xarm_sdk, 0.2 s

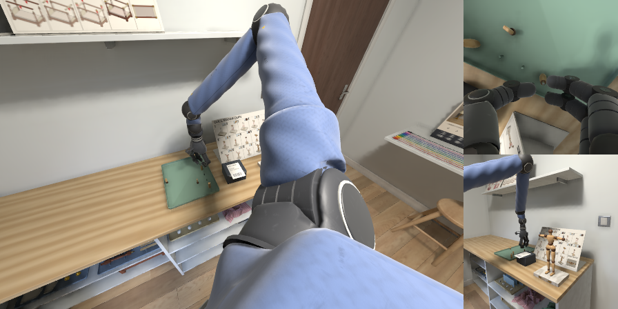R 647 -552 64, 0 0 -100, 99 -13 0, 15, tips 0 -19 158, 15 18 160, -15 18 160. Base. Head -56 40. Camera 102 -79 725, 43 -63 -65, -83 -56 0
arm.set_servo_cartesian([646.7, -552.4, 64.3, 179.8, 0.0, 82.7])
arm.set_gripper_position(82)
arm.move_thumb(0.0, -19.2, 158.2)
arm.move_index(15.2, 18.1, 159.8)
arm.move_middle(-15.2, 17.9, 160.1)
base.move(0.0, 0.0, 0.0)
head.move(-56.2, 39.8)

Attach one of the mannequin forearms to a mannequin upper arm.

arm.set_servo_cartesian([648.1, -551.9, 42.5, 179.8, 0.1, 82.7])
arm.set_gripper_position(80)
arm.move_thumb(0.0, -19.0, 158.1)
arm.move_index(15.2, 18.1, 159.5)
arm.move_middle(-15.2, 17.2, 159.7)
head.move(-56.1, 39.8)
